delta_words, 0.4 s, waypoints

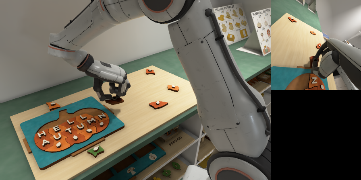R -93 439 686, 7 100 3, 95 -8 30, 6, tips 25 46 155, 25 83 158, 9 64 89, -15 61 80, -31 59 72. Base. Camera 1313, -1 50 86, 100 3 0

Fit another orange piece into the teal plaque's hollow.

R left 76 down 19 near 25 ccw 4 tipleft 1 close 6t500508497i501493497m500500500r500500499l501500500 B500500500
